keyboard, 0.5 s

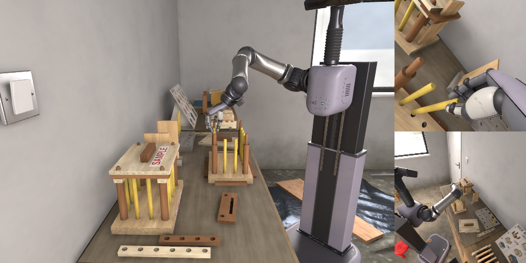R 64 287 1002, 0 100 1, -100 0 5, 5, tips 13 30 106, 20 47 106, 6 48 107, -8 34 53. Base. Camera 483, -1 28 96, 100 2 0

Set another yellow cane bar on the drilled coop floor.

> f1 i1 x5
